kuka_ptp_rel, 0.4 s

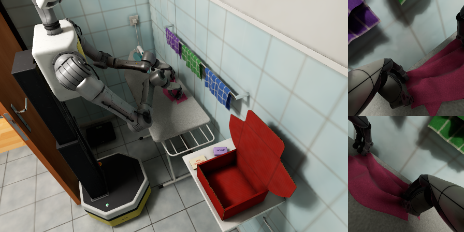R joints 30 12 -58 90 -3 -79 69, 599 17 35, 1 1 -100, 100 -1 1, 0, tips 19 51 130, 24 65 134, 7 65 133, -11 62 131. L joints 17 32 -38 101 8 -61 45, 632 227 44, 8 -1 -100, -99 7 -8, 41, tips 14 -22 134, 25 -80 135, 7 -80 135, -11 -80 132. Torso joints 897. Base. Camera 183 -1079 999, 24 67 -70, 92 -39 -6

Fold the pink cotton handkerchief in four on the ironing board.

R: SET_thumb({thumb_x 0.0, thumb_y -0.1, thumb_z 0.9})
L: PTP_REL {A1 -0.06, A2 -0.12, A3 -0.04, A4 -0.35, A5 -0.13, A6 0.33, A7 -0.01}
L: GRIP(47.3)
L: SET_ring({ring_x 0.0, ring_y -0.9, ring_z 0.1})
